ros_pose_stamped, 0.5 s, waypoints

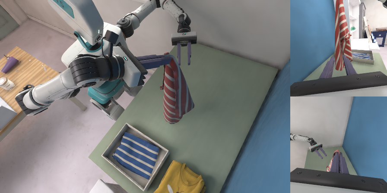R 532 -24 576, 33 80 -50, 93 -38 0, 2. L 477 191 303, 48 -85 -21, -87 -49 0, 36. Base. Camera 770 -321 1004, -43 30 -85, 80 57 -20
right_pose: {position: {x: 0.5324, y: -0.0244, z: 0.5764}, orientation: {x: -0.718, y: -0.482, z: -0.416, w: 0.280}}
right_gripper: {position: 0.0019}
left_pose: {position: {x: 0.4766, y: 0.1911, z: 0.3029}, orientation: {x: 0.671, y: -0.391, z: 0.545, w: 0.316}}
left_gripper: {position: 0.0360}
base: {forward: 0.0000, left: 0.0000, turn_left: 0.000}

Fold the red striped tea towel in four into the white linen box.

right_pose: {position: {x: 0.5323, y: -0.0244, z: 0.5765}, orientation: {x: -0.718, y: -0.482, z: -0.416, w: 0.280}}
right_gripper: {position: 0.0000}
base: {forward: -0.0002, left: -0.0001, turn_left: 0.000}
